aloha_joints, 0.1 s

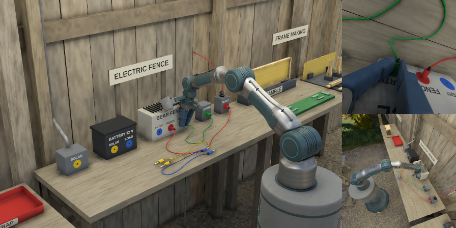R joints 29 60 55 6 55 -11, 713 -361 50, 19 -2 -98, 36 93 5, 12. Torso joints 166. Base. Camera -215 1718 1111, 40 -82 -40, -90 -43 0
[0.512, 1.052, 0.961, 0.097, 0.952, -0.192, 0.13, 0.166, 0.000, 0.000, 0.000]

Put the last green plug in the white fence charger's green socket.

[0.512, 1.054, 0.958, 0.097, 0.930, -0.191, 0.02, 0.166, 0.000, 0.000, 0.000]
